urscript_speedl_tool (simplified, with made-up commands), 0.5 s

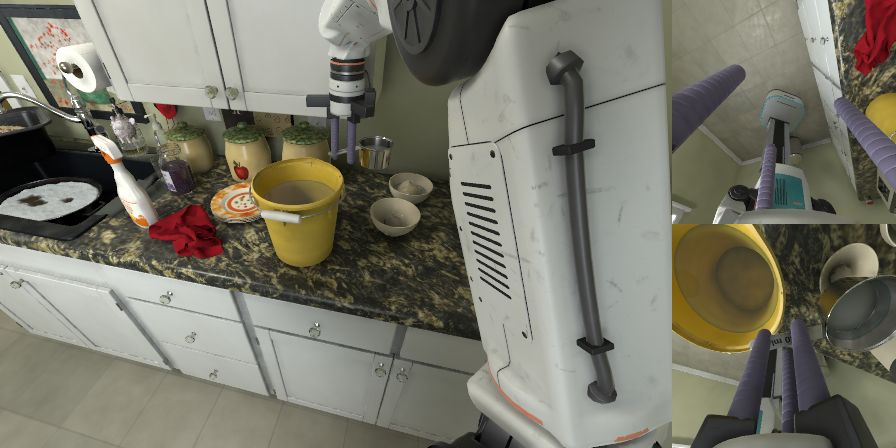R 21 285 587, 0 100 0, 50 0 87, 29. L -546 205 320, 0 100 0, 39 0 92, 116. Camera 570, 0 64 77, 100 0 0

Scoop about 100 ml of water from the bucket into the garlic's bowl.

right: speedl(in_tool([-0.085, 0.035, 0.138, -0.01, 0.00, -0.41]), a=5)
right: rq_move(255)
left: speedl(in_tool([0.000, 0.001, 0.000, 0.00, 0.00, 0.00]), a=5)
left: rq_move(0)
